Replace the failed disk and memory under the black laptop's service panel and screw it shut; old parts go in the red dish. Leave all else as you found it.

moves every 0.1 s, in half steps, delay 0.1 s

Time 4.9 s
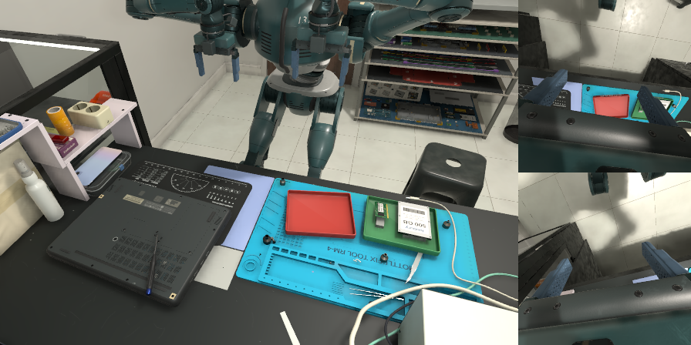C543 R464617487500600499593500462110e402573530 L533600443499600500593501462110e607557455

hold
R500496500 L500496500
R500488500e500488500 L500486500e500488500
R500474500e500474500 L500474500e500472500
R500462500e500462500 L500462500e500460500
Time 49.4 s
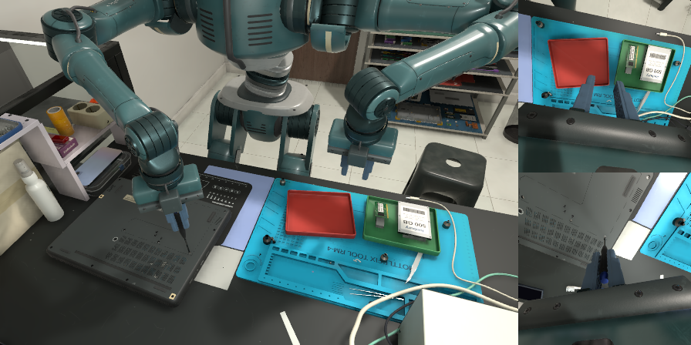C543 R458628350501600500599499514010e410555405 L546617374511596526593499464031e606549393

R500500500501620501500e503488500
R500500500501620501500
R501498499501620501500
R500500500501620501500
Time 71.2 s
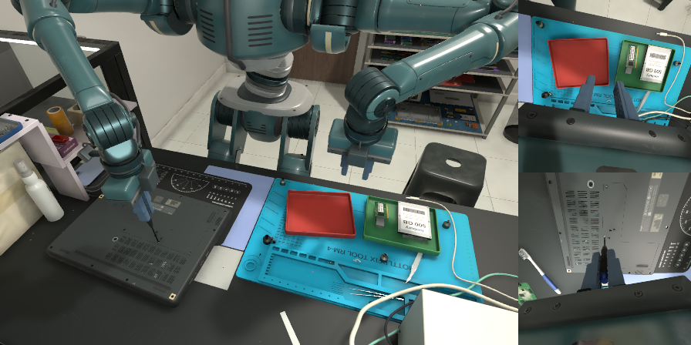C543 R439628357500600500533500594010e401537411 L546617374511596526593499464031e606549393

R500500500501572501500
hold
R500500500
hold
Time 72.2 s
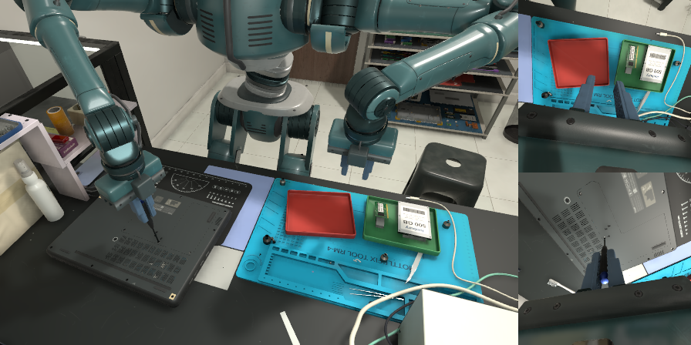C543 R439629357501600500556499583010e403536411 L546617374511596525593499464031e606549393

R500508500499384499500
R500508500499378499500
R500508500499378499500
R500508500500378497500
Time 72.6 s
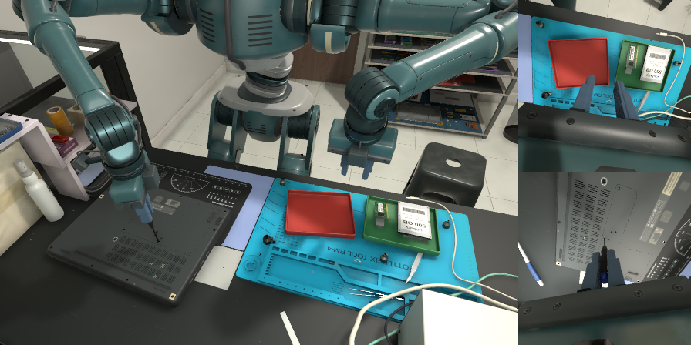C543 R439629357500600500477500597010e400540411 L546617374511596525593499464031e606549393

R500508500500378497500e490520501
R500508500499378499500e493514501
R500508500499378499500e493516501
R500508500500380497500e491518502
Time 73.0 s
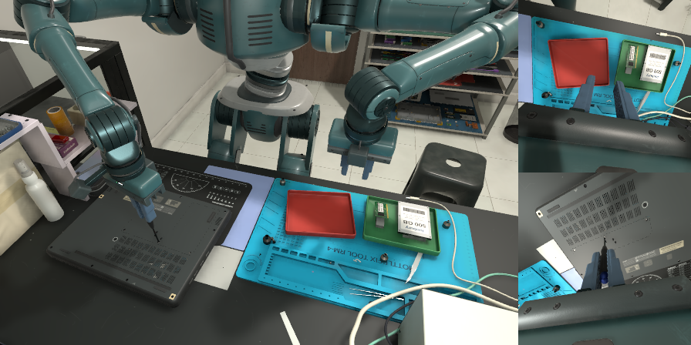C543 R439629357500600501405500533010e397544412 L546617374511596525593499464031e606549393

R500508500500380497500
R499506501500378497500
R499506501499378496500
R499506501500378497500
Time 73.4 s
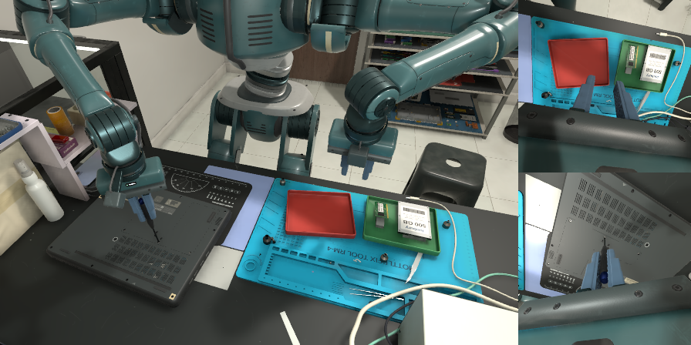C543 R439629357500600501415501448010e396548412 L546617374511596526593499464031e606549393

R500506500499378499500
R500506500499378499500e497512500
R500506500499378499500
R499506501500378497500
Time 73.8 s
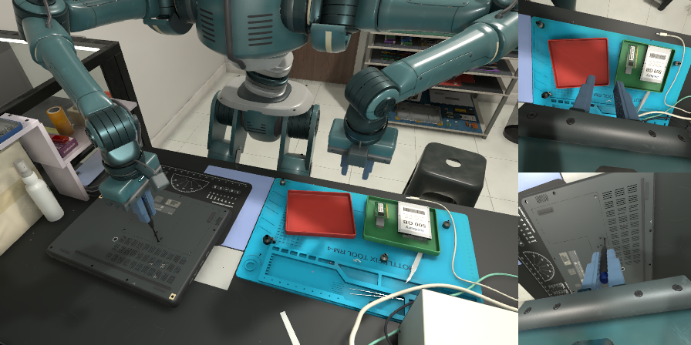C543 R439629357500600501486501401010e395550412 L546617374511596525593499464031e606549393

R499506501500378497500
R499506501500380497500e496506504
R500506500499378499500
R500506500499376499500
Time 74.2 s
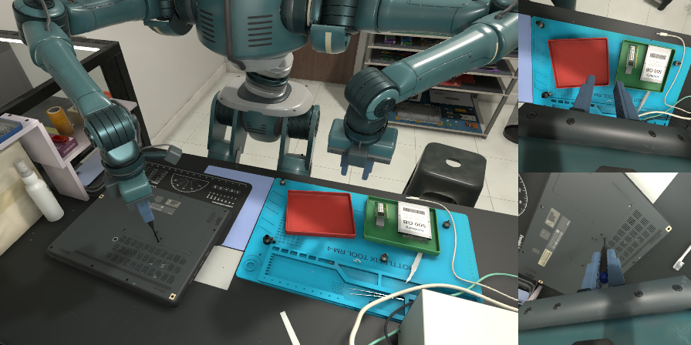C543 R439629357500600501567500426010e394551413 L546617374511596525593499464031e606550394

R500506500499376499500
R499506501499378499500
R499506501499380499500e497508500
R500506500499386499500
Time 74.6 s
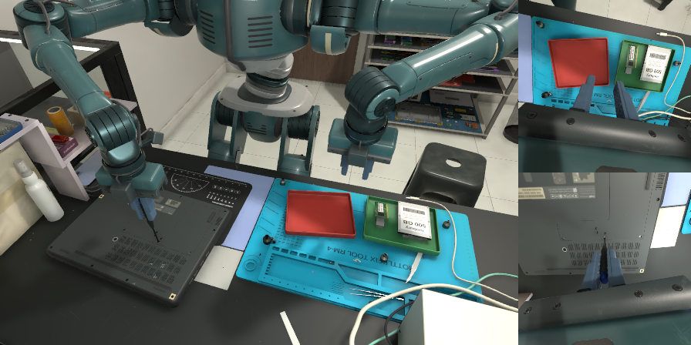C543 R439629357500600500600500505010e393553413 L546617374511596526593499464031e606549393

R499498499500426500500
R499492499500480500500
R500490500500544500500
R500494500501594501500e503486500
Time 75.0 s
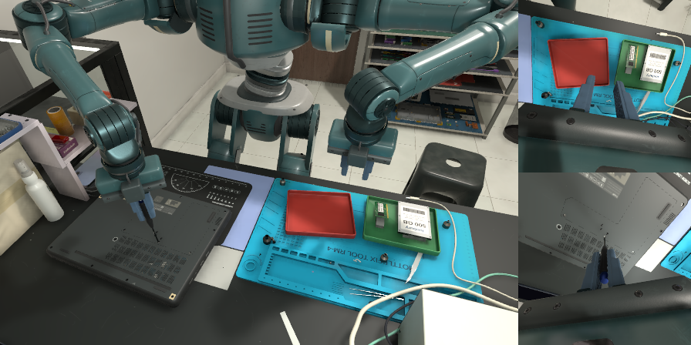C543 R439628357500600500595500532010e393553413 L546617374511596526593499464031e605549393

R500498500501616501500
R500500500501620501500
R500500500501620501500
R500502500501620501500
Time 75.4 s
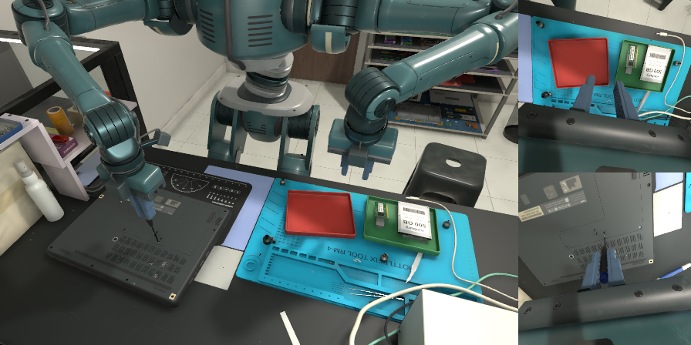C543 R439628357500600501581501441010e394551413 L546617374511596525593499464031e606549393

R501500499500620500500
R501500499500620500500e503484500
R500500500501620501500
R500500500501620501500
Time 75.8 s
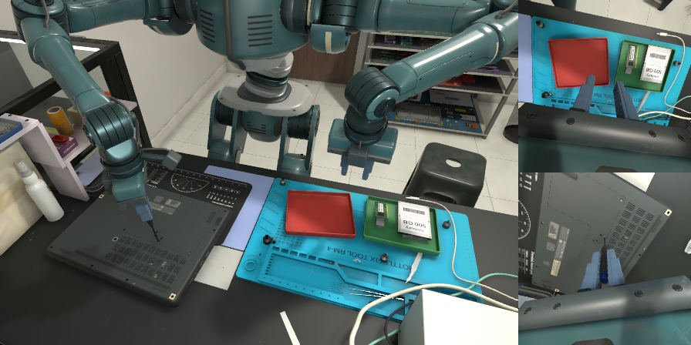C543 R439628357501600501516501401010e394550413 L546617374511596526593499464031e606549393

R500500500501620501500
R500500500501622501500
R500500500501620501500
R500500500501620501500
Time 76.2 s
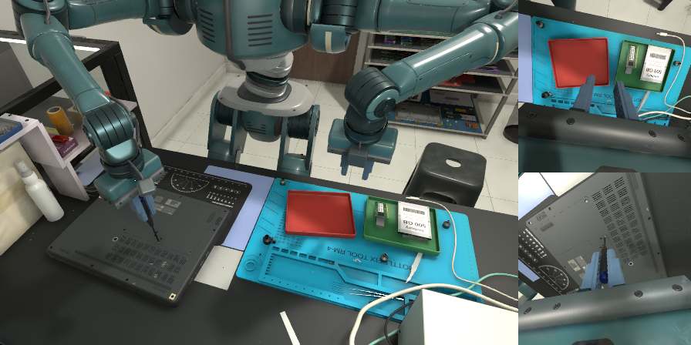C543 R439628357501600501434501425010e395548413 L546617374511596526593499464031e606549393

R500500500501620501500e509482498
R500500500501620501500
R500500500501620501500
R500500500503620503500
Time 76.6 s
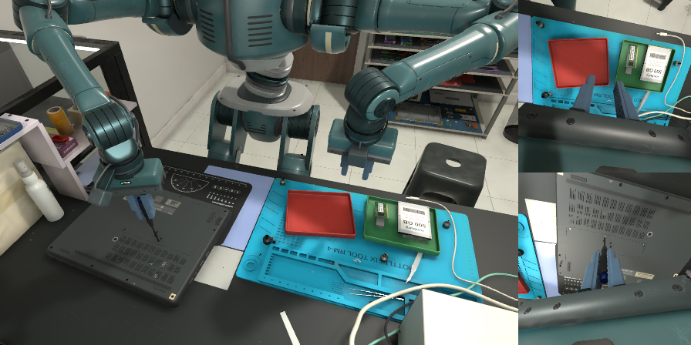C543 R439628357501600501401501515010e397544412 L546617374511596526593499464031e606549393

R500500500503620503500
R500498500500620503500
R500498500500622503500
R500500500501620501500e514478498
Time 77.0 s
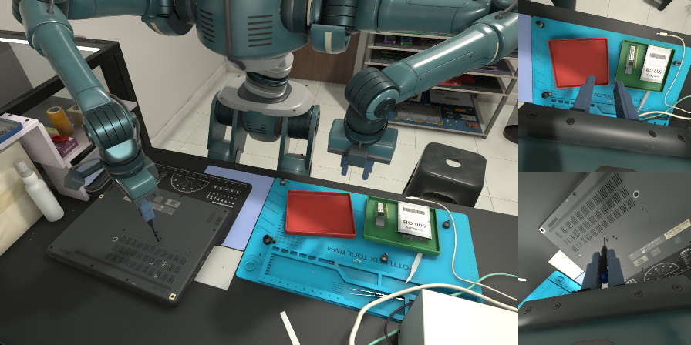C543 R439628357500600500439500580010e398542412 L546617374511596526593499464031e606549393

R500500500501620501500
R499500501501622501500
R500500500501622501500
R500500500501612501500
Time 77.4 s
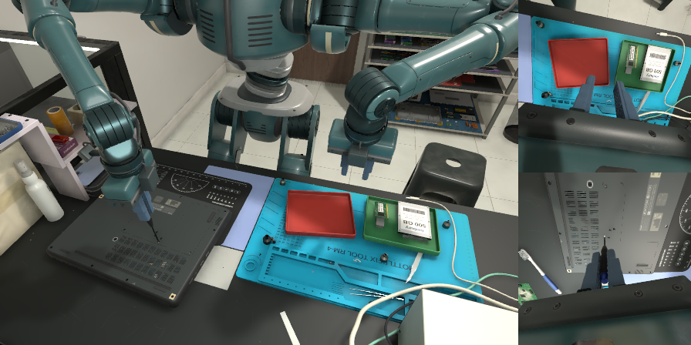C543 R439628357500600501534499594010e402536411 L546617374511596526593499464031e606550393

R500500500500572500500
hold
R499500501500504500500
hold
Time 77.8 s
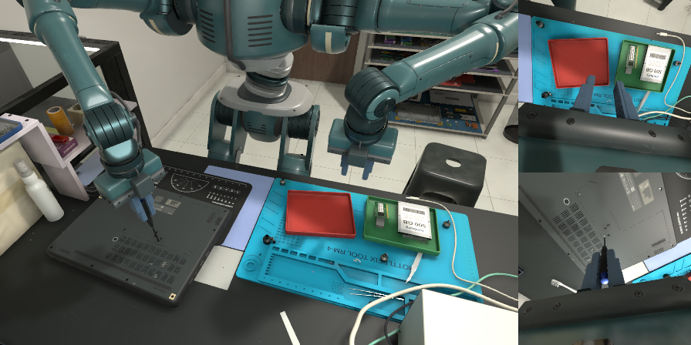C543 R439628357501600500562499579010e403535411 L546617374511596526593499464031e606550393

R500500500
R500508500
R500514500500492500500
R500512500500450500500
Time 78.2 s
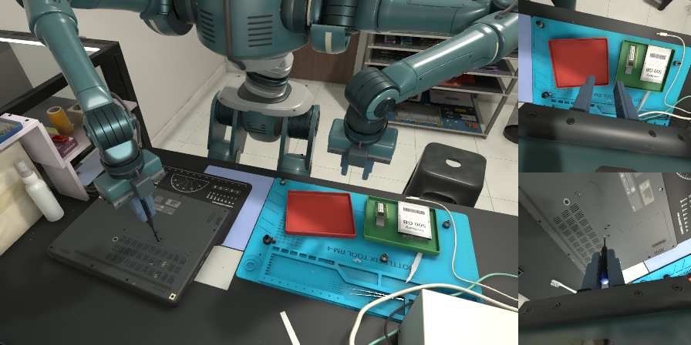C543 R439629357501600500561499579010e403535411 L546617374511596526593499464031e606550393

R500508500499406499500
R500508500499384499500
R500508500499378499500
R500508500499378499500
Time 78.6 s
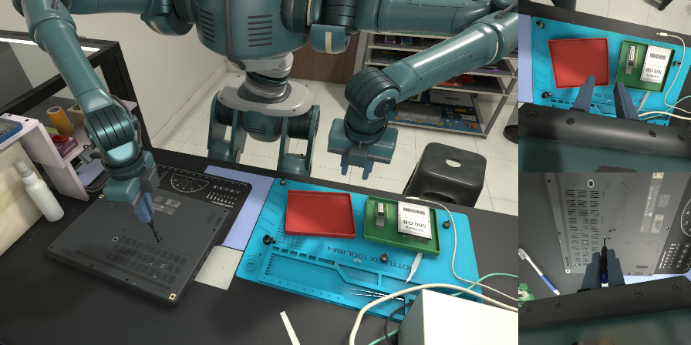C543 R439629357500600500499500600010e401539411 L546617374511596525593499464031e606550393

R500508500499380499500
R500508500500378497500e491514502
R500508500500378497500e491514502
R500508500499378499500
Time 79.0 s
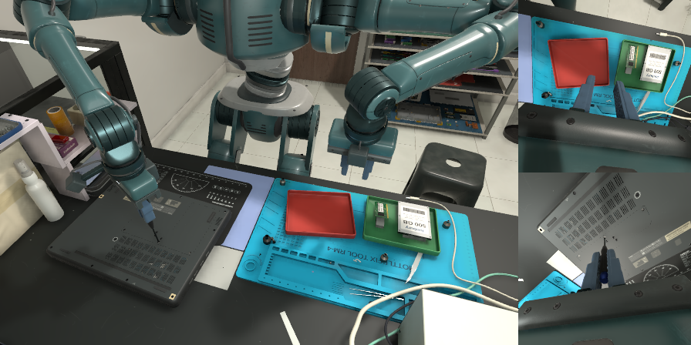C543 R439629357500600501416500554010e398543412 L546617374511596525593499464031e606549393

R500508500499378499500
R500508500500378497500
R499506501500376497500
R499506501497378497500
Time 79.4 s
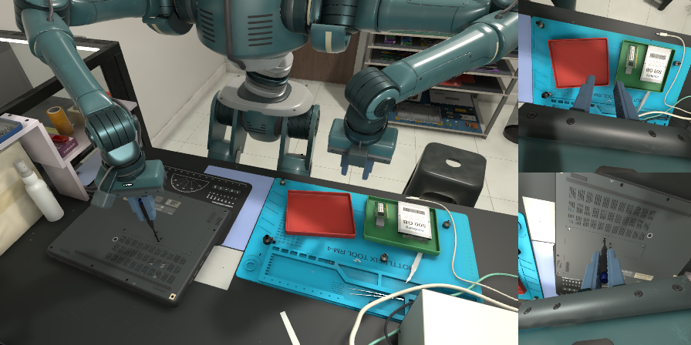C543 R439629357500600501402500480010e397546412 L546617374511596525593499464031e606549393

R499506501497378497500e493514501
R500506500499380499500
R500506500499378499500
R500506500499378499500
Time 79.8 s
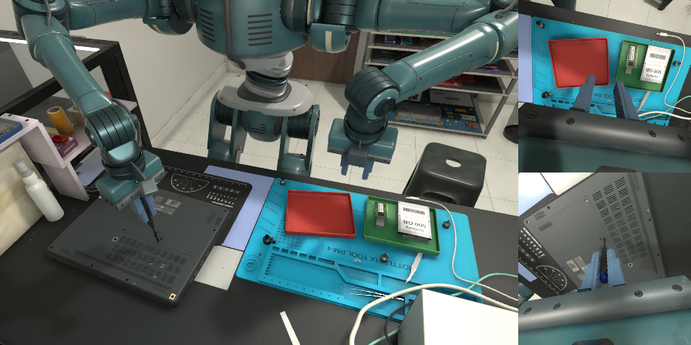C543 R439629357500600500453500412010e395548412 L546617374511596525593499464031e606549393

R500506500500378497500
R500506500500378497500e497506503
R499506501499376499500
R499506501499378499500
